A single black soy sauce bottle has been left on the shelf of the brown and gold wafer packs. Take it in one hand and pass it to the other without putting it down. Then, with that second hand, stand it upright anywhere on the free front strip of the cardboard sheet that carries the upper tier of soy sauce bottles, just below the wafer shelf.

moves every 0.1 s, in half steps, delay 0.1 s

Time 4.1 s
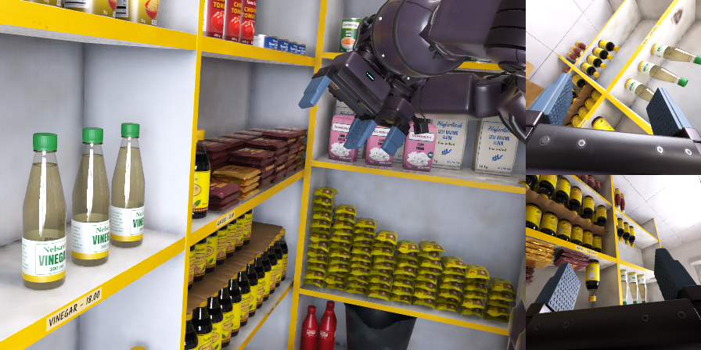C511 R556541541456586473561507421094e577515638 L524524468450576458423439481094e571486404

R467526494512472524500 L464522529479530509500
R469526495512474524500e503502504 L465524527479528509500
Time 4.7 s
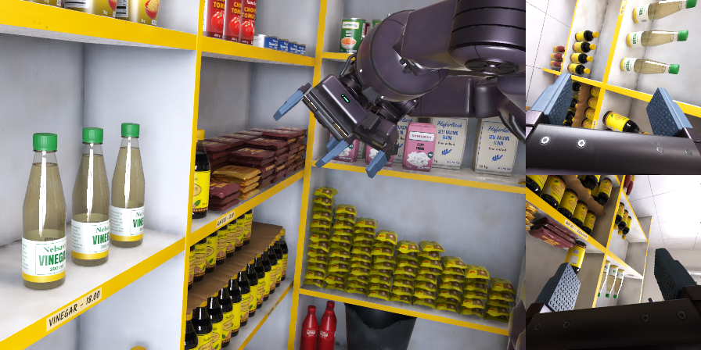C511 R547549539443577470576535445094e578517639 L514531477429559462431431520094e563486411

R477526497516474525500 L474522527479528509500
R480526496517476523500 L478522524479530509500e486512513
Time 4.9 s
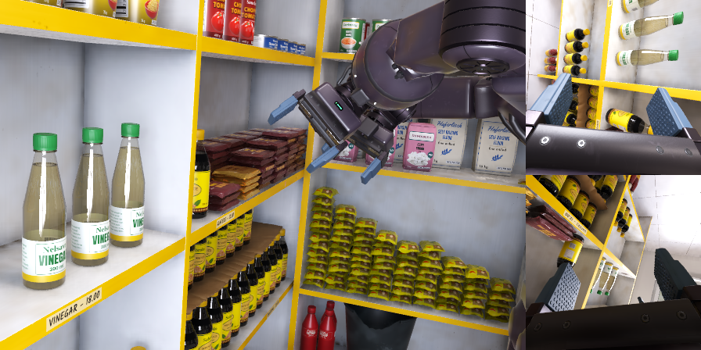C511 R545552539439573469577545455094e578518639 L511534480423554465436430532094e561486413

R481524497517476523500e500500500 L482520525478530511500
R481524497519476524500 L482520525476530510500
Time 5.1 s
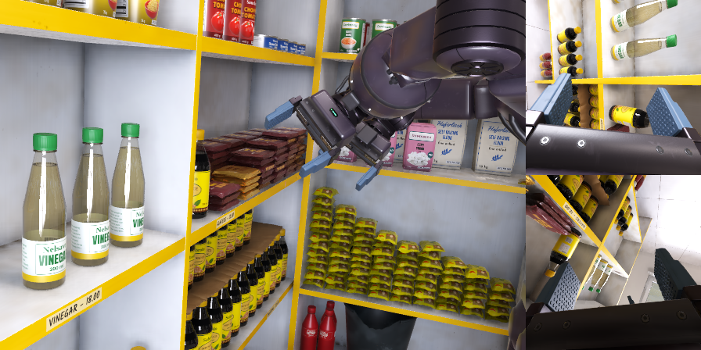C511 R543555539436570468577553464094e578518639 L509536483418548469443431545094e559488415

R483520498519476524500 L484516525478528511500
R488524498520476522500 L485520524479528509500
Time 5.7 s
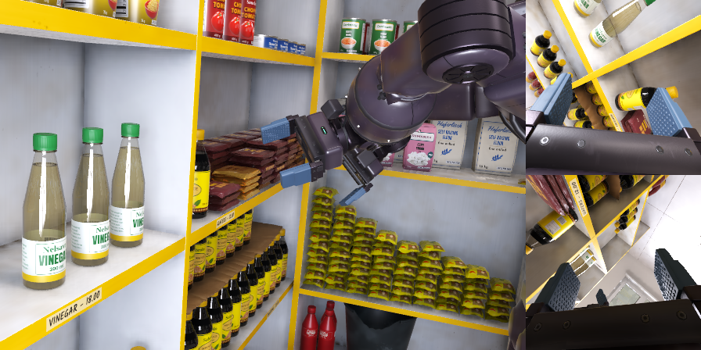C511 R538562538428560466565576497094e577519638 L505541490406533487469442575094e557490417

R493522496522478523500 L490512522479528509500
R496522495522478523500 L490512522479530509500
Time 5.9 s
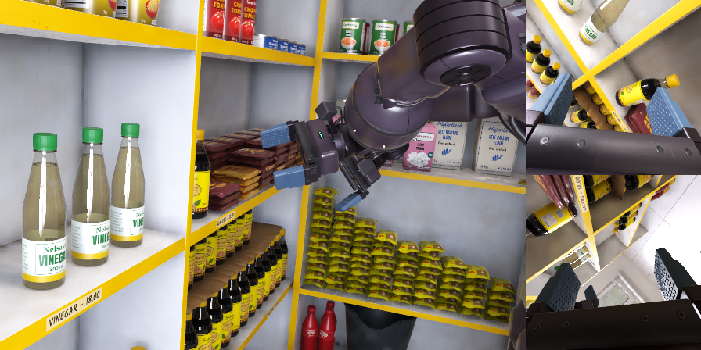C511 R538564537426557464558581508094e577519638 L504543493404529494479447582094e556490418

R496522495522478523500e497496494 L488512523478530511500
R497524496522478523500 L488514523478528511500
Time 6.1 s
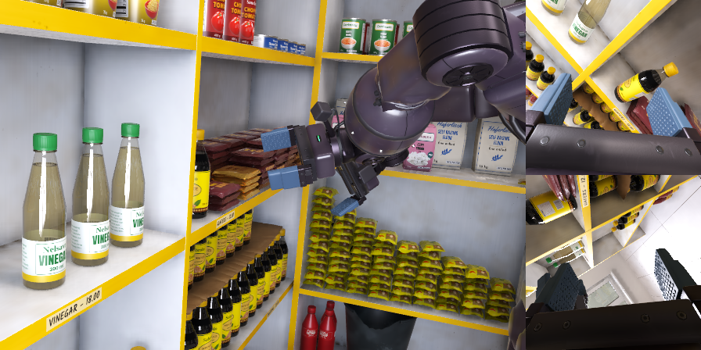C511 R537567537424553463550584519094e577519637 L502544495403525503490453588094e556490418

R497520496522480523500 L489514524477528508500
R502522496523480521500 L489514524477530508500
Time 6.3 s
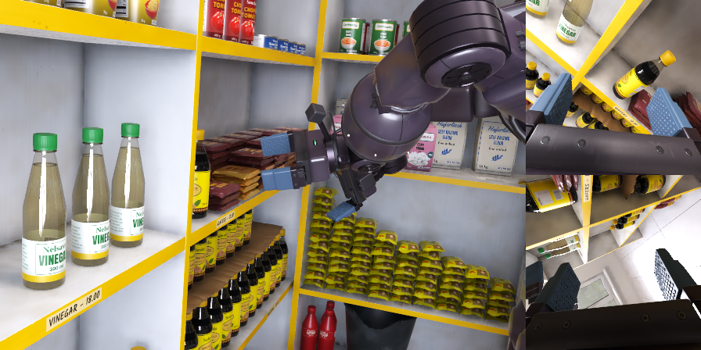C511 R537569536423550461541586530094e577519636 L501545497403522510501460592094e556490419

R502522496524480522500 L487514525478530511500
R503522495524480522500 L487512525478530511500
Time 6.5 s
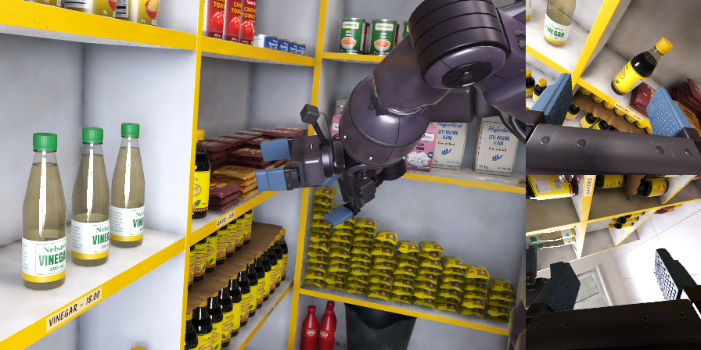C511 R537571536422547459531586540094e576519636 L500547500404520519512468594094e555490419

R504522493524480522500 L489512526479528509500
R506524494524480522500e491498486 L489512526479528509500e498506499
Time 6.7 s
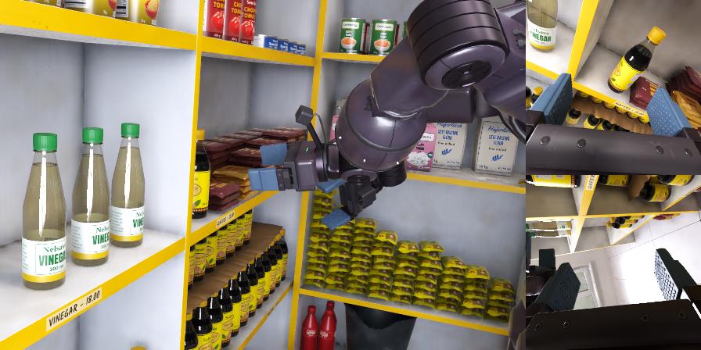C511 R537574535421544458521584549094e576520634 L499548503406518528523476594094e555491419

R507522495523480524500e491498486 L489512526476530510500
R507522495523480524500e493500487 L489514526476530510500
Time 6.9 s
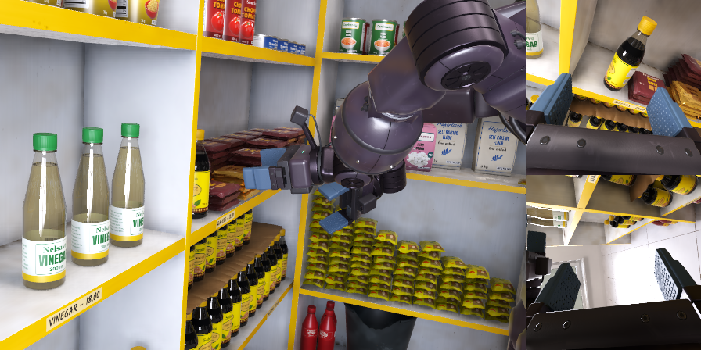C511 R538576535421541455510581557094e575519633 L497550505408517536534485593094e555491419

R508522493524480522500e494500486 L490512527478530511500
R510520494523482521500e494502486 L491512525479526509500
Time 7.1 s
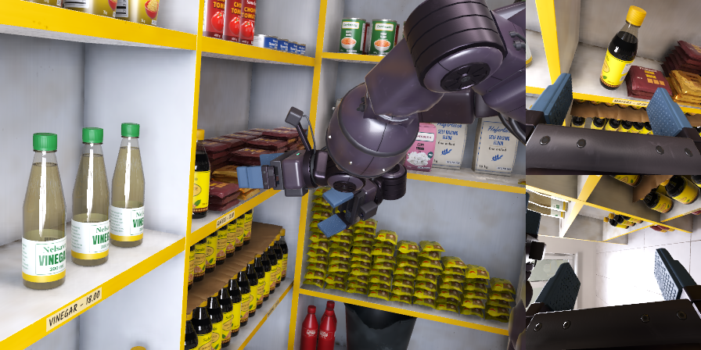C511 R539578534421539453499576565094e574519632 L496551508412517544544494590094e554491420

R506514497513490514500 L493508512486516504500
R503506499504496505500 L497504505
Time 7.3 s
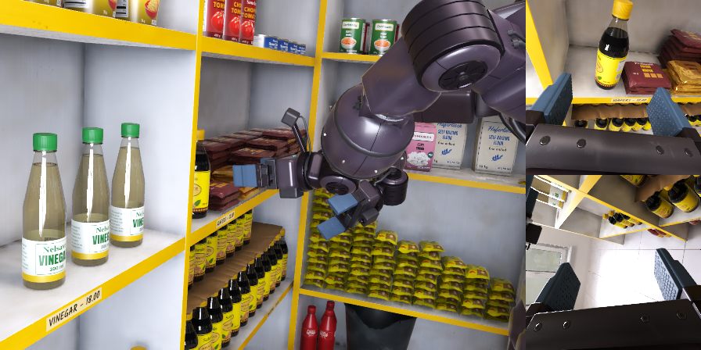C511 R540580534421537452491572569094e574520631 L495552510415518549550500587094e554491420

L500498500500502500500
hold
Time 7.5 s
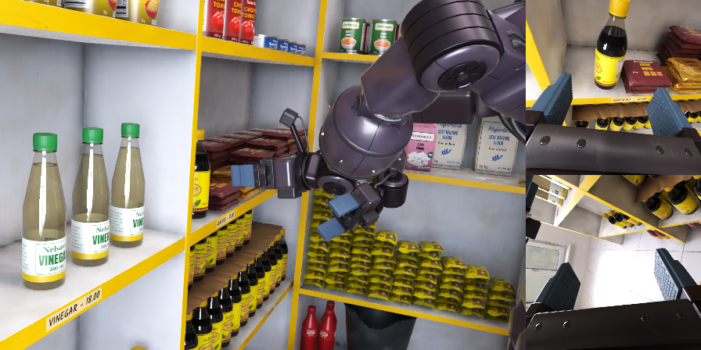C511 R540580534421537451491572569094e574520631 L496552510415518550551500586094e554491420

hold
R506510497510492507500 L476506512
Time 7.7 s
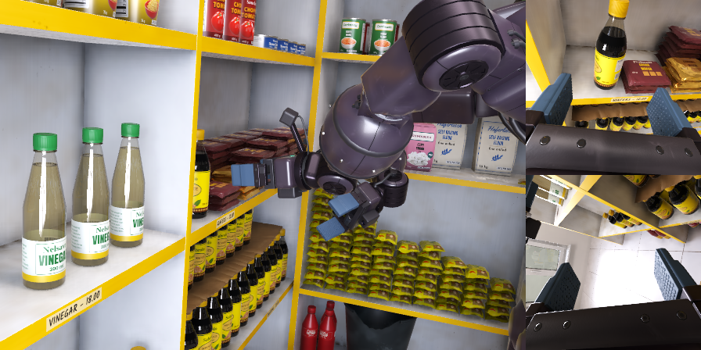C511 R540580534421537451491572569094e574520631 L495552510415518550551500586094e554491420

R512520495520486518500 L452510522502500501500
R515526492523482524500 L440512527
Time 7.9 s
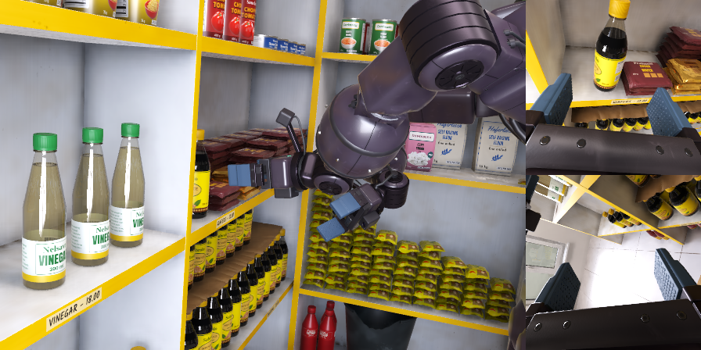C511 R541582533421536450484566573094e573520630 L491553512415518550551500586094e552491424

R515524492523482524500 L441512525
R517520493523482524500e491498479 L443508526500498500500
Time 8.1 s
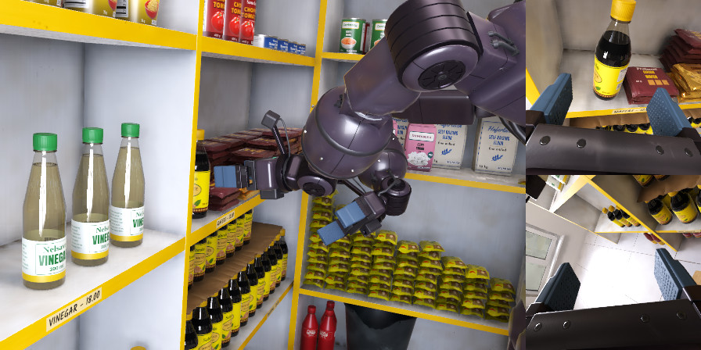C511 R543585532422533447473558577094e572521628 L485554515415517550551500586094e549492428

R517522493523480524500 L446508525
R518524492523480524500 L450510525
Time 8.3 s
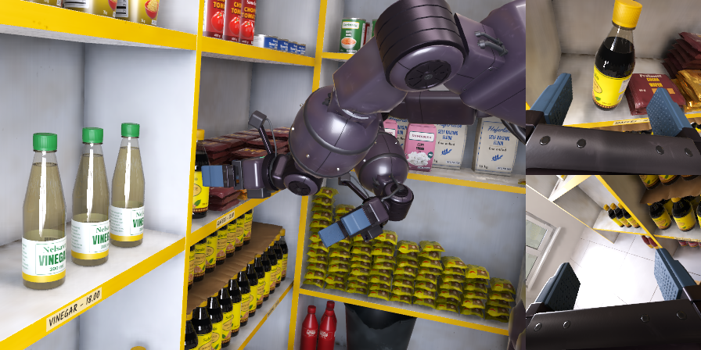C511 R544587532423531445463549579094e571521626 L479555518415517550550500586094e546492433

R520524493523482524500 L454508523
R523522492523482524500 L458506523e486512531
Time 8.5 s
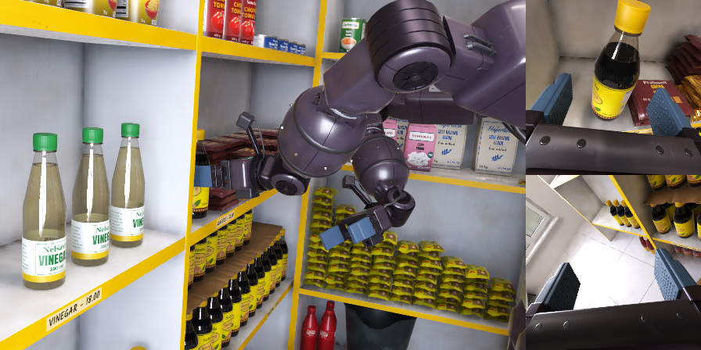C511 R546589531424529442454538580094e571521624 L474556520415517550550500586094e544493437

R523522492523482524500 L462504520
R523524492523482524500 L467504519
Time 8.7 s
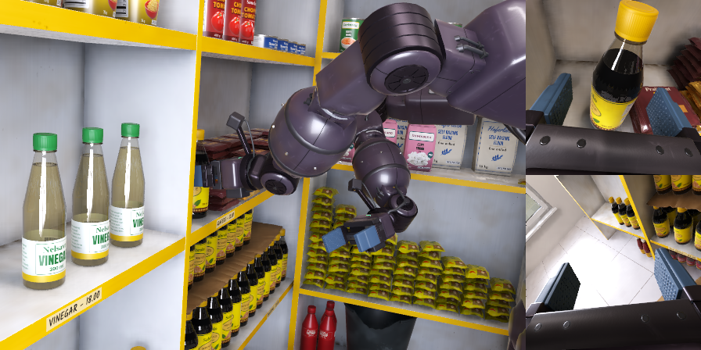C511 R549591530425527439445527579094e570521621 L470556522415517549550500586094e543494440

R524526493523482524500e503524495 L473504517
R524524493523482526500e506532506 L475504514
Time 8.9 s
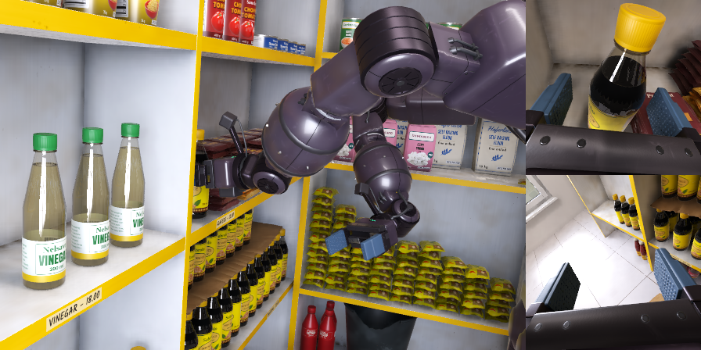C511 R551594529427526437438515577094e570523620 L467557524415517550550500586094e542495443

R523522494522482523500e511536513 L480502512
R515514497515488515500e508524511 L487500507
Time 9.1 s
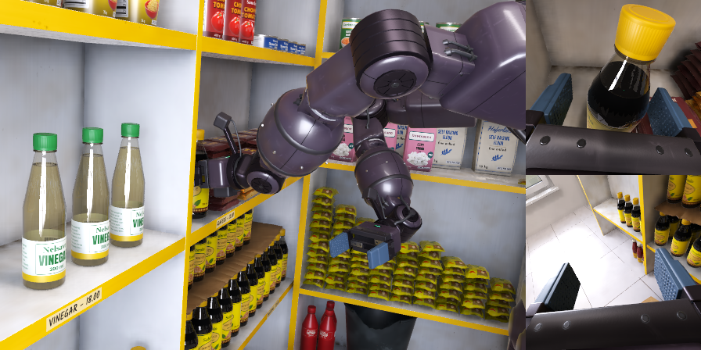C511 R554597529429525434432504574094e571527621 L464557526415517549550500587094e541496445

R505506498e506510506
Re502502501
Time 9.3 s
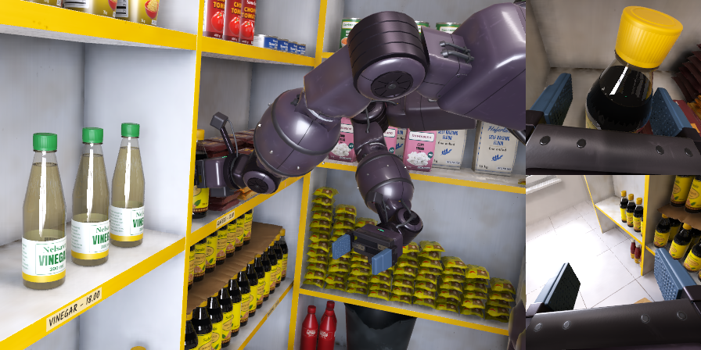C511 R555597529430525433431500572094e572528622 L464557526415517549550500587094e541496445

hold
L502504501500500500460
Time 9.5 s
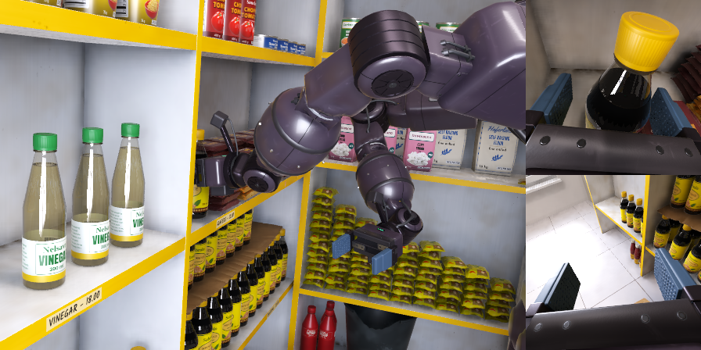C511 R555597528430525433431500572094e572529622 L464557526415517549550500587094e541496445

L500502500500500500460
R500498500 L500498500500500500460
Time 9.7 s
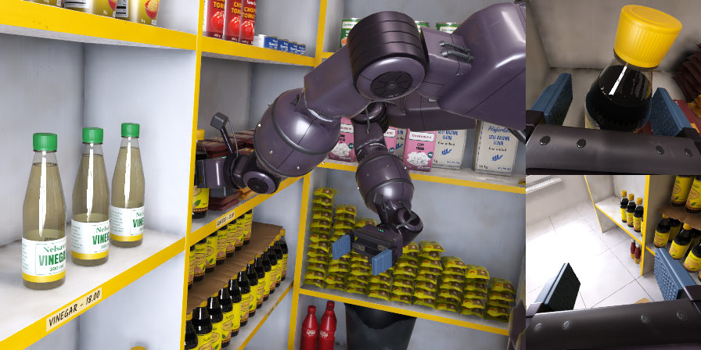C511 R554597528430525433431500572094e572529622 L464557526415517549550500586094e541496445

hold
hold
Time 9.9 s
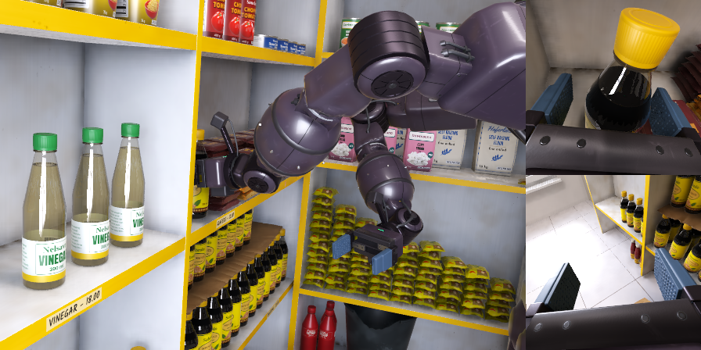C511 R554597529430525433431500572094e572528622 L464557526415517549550500587078e541496445

L500500500500500500460
L500500500500500500460
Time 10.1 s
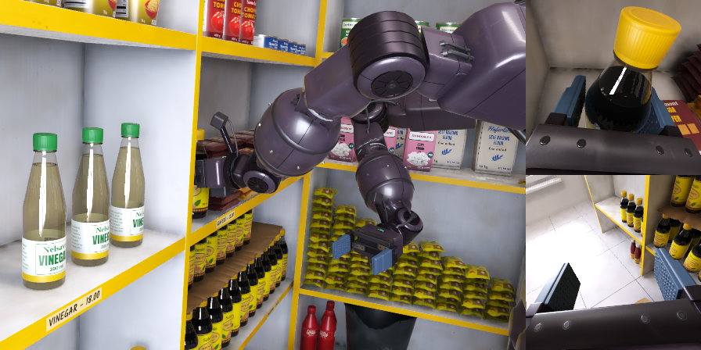C511 R554597529430525433431500572094e572528622 L464557526415517549550500587058e541496445

L501500498500500500490
L501498498500500500490
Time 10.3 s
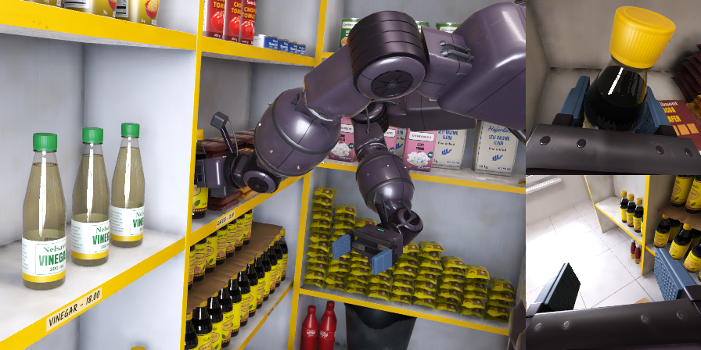C511 R554597529430525433431500572094e572528622 L464557526415517549550500587054e541496445

L508488493500500500490
L520478488500500500490
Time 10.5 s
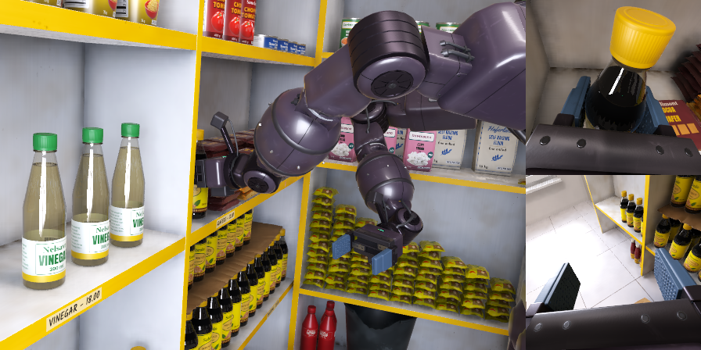C511 R554597529430525433431500572094e572529622 L464557525415518549550500587054e541495444

L539472478502500501490
L555478470
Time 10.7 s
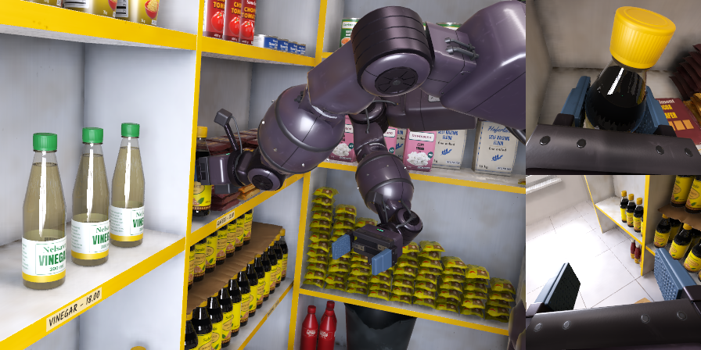C511 R554597529430525433431500572094e572528622 L468554523415517549550499587054e543493441

L569488460
L582492453
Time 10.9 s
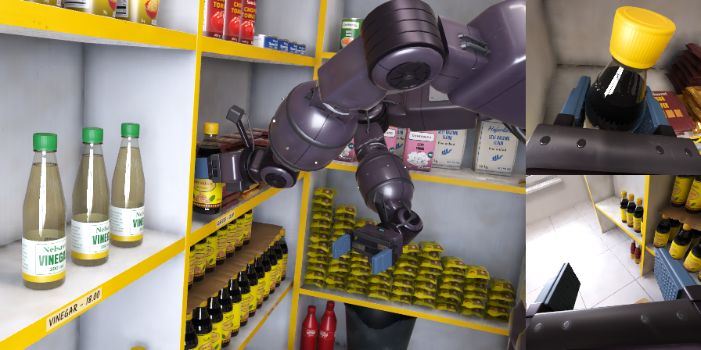C511 R554597529430525433431500572094e572528622 L475553519415517549550499587054e546492435

L593494450500504500500
L595498454500510500500
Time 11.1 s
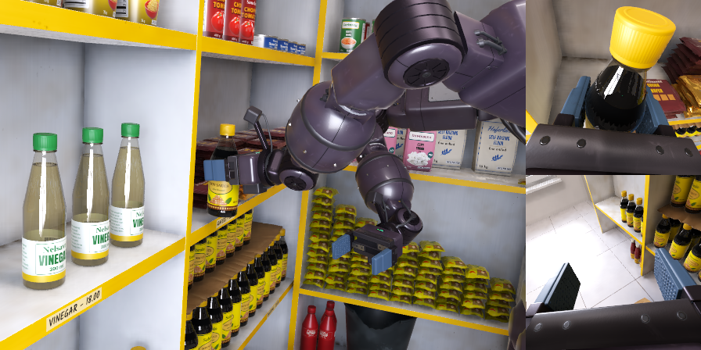C511 R554597529430525433431500572094e572528622 L484552514415517550551499586054e550491427

L579510472499522502500
L559520495499532502500
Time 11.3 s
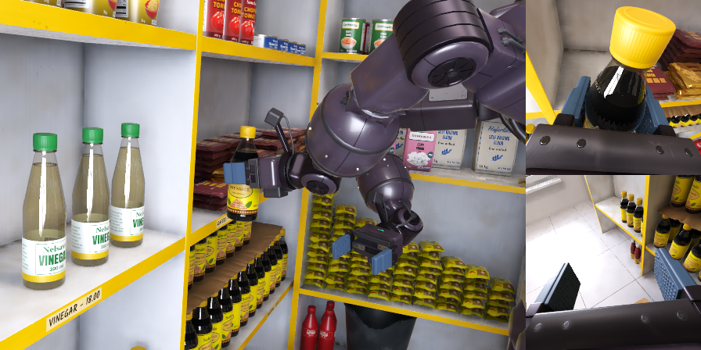C511 R554597529430525433431500572094e572528622 L493553511419517555556500583054e554491421

L545526508500538500500
L542526511500540500500
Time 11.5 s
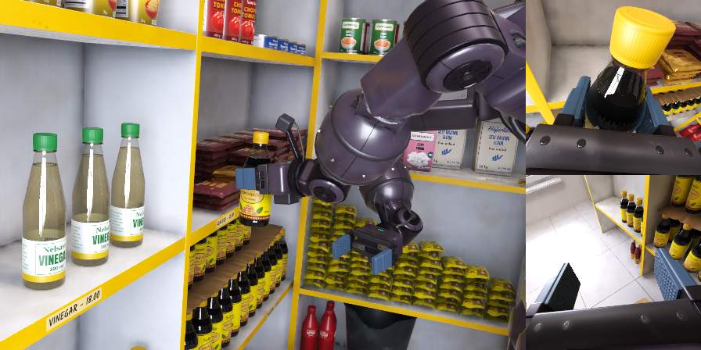C511 R554597529430525433431500572094e572528622 L498556511427517566567500575054e555492418

L542524511500542500500e510518485
L542526511500540500500
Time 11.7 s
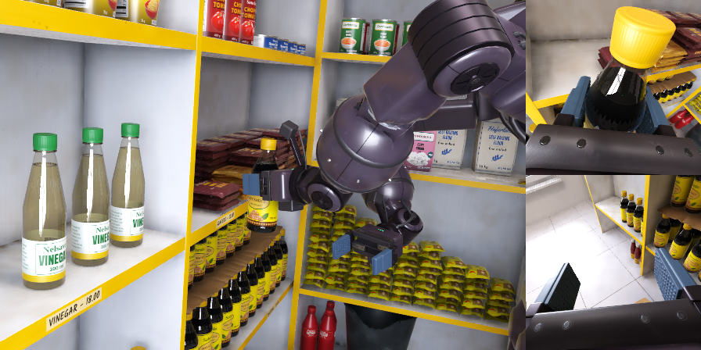C511 R554597528430525433431500572094e572528622 L502558513437517576577500564054e556493417

L542526507500540500500
L543526509500540500500
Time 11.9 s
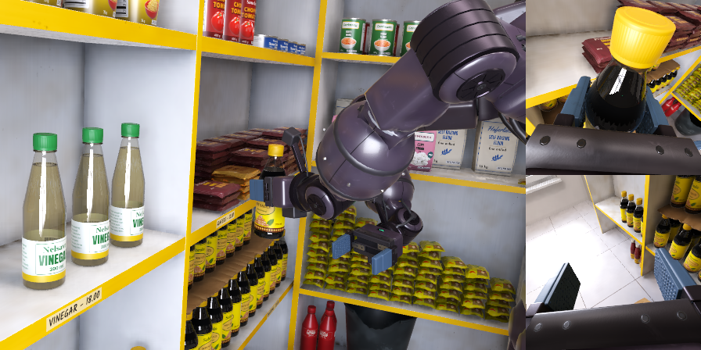C511 R554597529430525433431500572094e572528622 L507561513448517584585500553054e557494416

L543528509500540500500
L543526509500540500500
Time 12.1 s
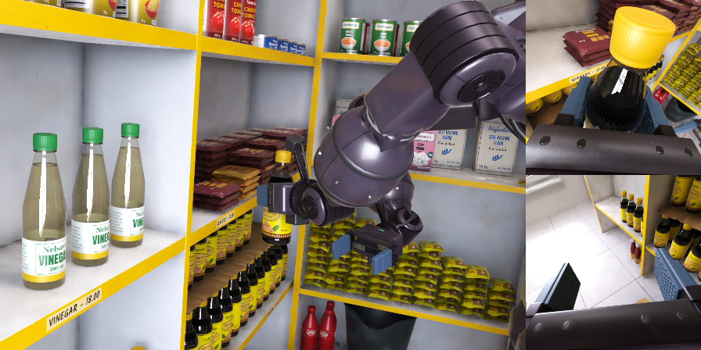C511 R554597529430525433431500572094e572528622 L511564514461517590592500540054e556495417

L544524508500540500500
L545524506500540500500
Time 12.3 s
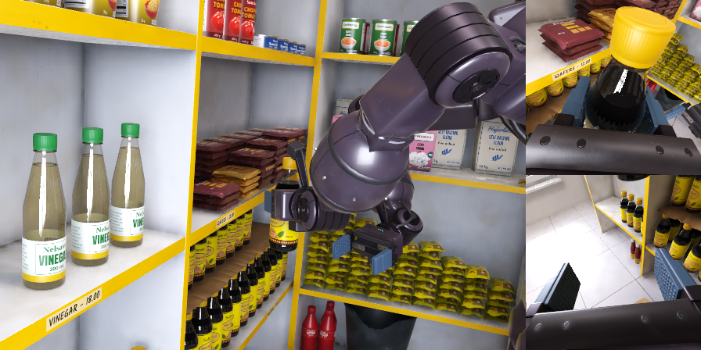C511 R554597529430525433431500572094e572528622 L515567515474517595596500527054e555495418

L544526508500540500500
L543526505500540500500
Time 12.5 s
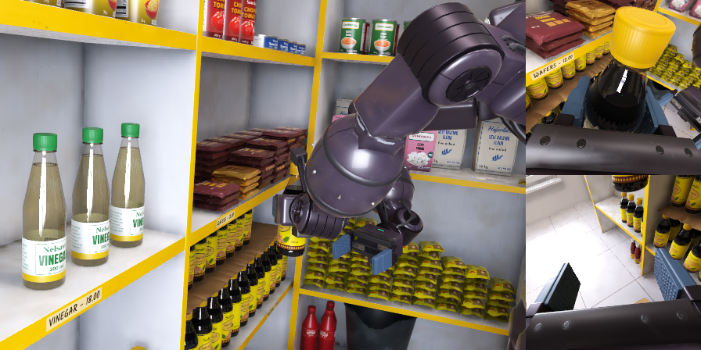C511 R554597529430525433431500572094e572528622 L520570515488517598599499513054e553495421

L543526505499540502500
L543526505499540502500
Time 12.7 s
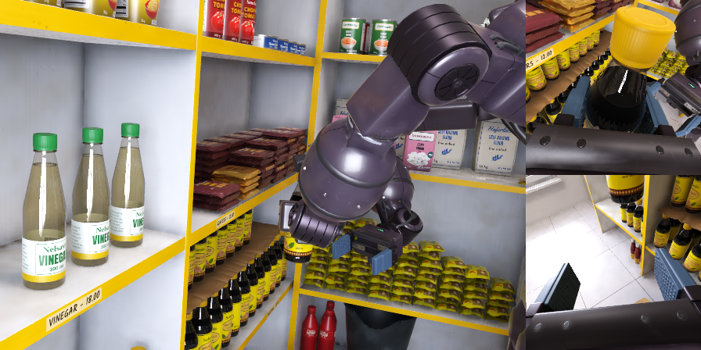C511 R554597529430525433431500572094e572528622 L524573516502517598600500498054e551495425

L545526506502540501500
L543524505502540501500
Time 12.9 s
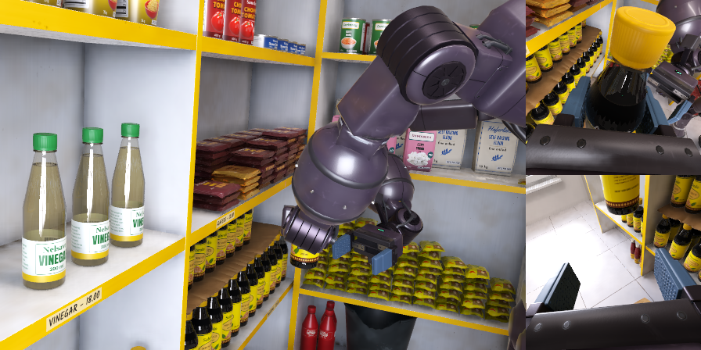C511 R554597529430525433431500572094e572528622 L529575516516517597599500484054e548496429

L542526502500540500500
L542526502500538500500
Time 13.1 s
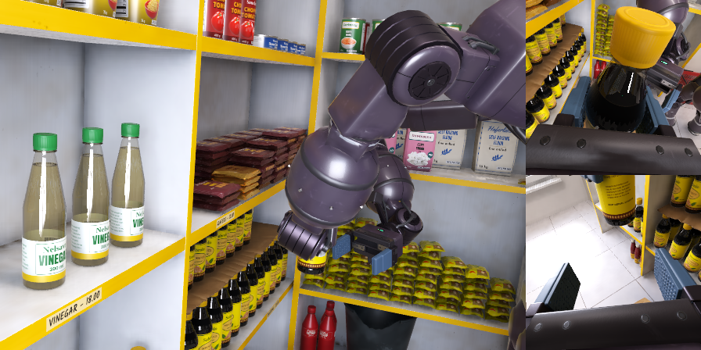C511 R554597529430525433431500572094e572528622 L533578517530517594595500470054e545497434

L542526502500538500500
L540524501500536500500
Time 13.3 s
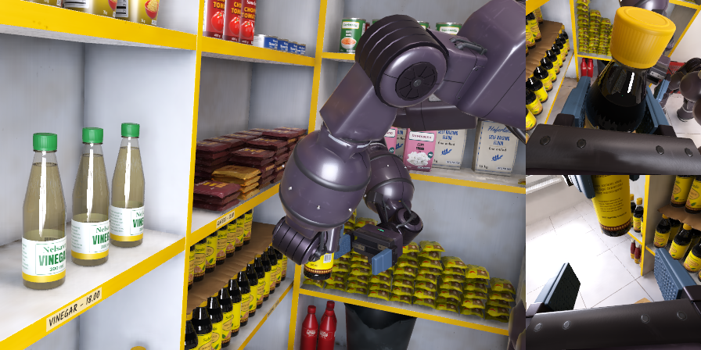C511 R554597529430525433431500572094e572528622 L538581517542517589590500457054e543498439

L524512502500524500500
L509504500e496506507
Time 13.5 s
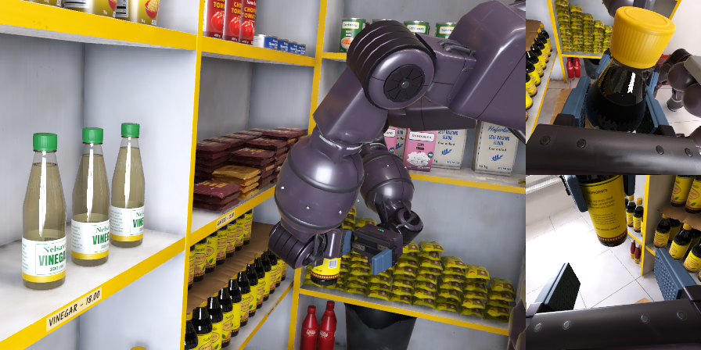C511 R554597529430525433431500572094e572528622 L541583517551517584586500448054e541499443

Le501502494
hold
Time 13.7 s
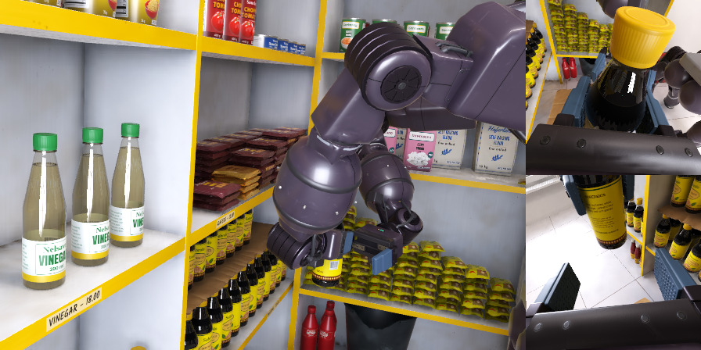C511 R555597529430525433431500572094e572529622 L541583517552517584585500448054e541500443

R496498495
R476500473
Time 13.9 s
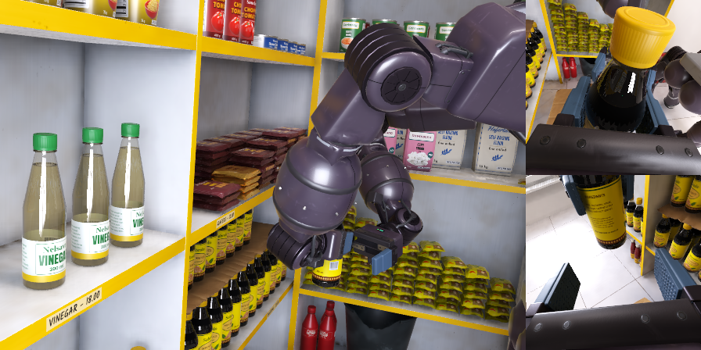C511 R554597528430525433431500572094e572529622 L541583517551517584585500448054e541500443

R452502449e486500454
R442502439e485500444
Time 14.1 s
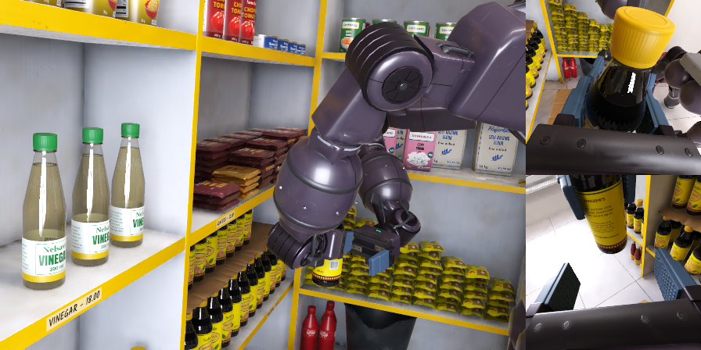C511 R549598523430525433431500572094e570529618 L541583517551517584585500448054e541500443

R446500444e487500448
R453500452e490502456
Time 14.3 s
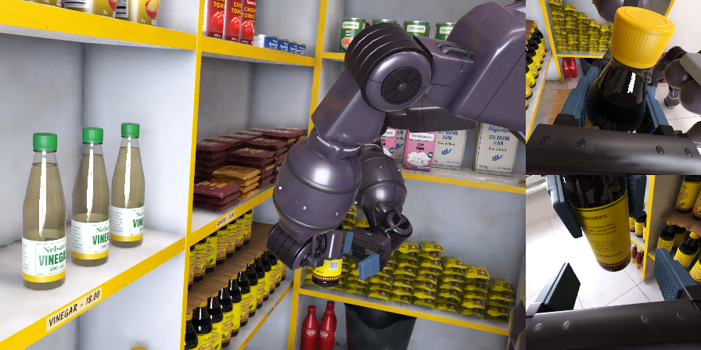C511 R544598517430525433431500572094e569529612 L541583517551517584585500448054e541499443

R458500459e491500461
R465498468 L500498500
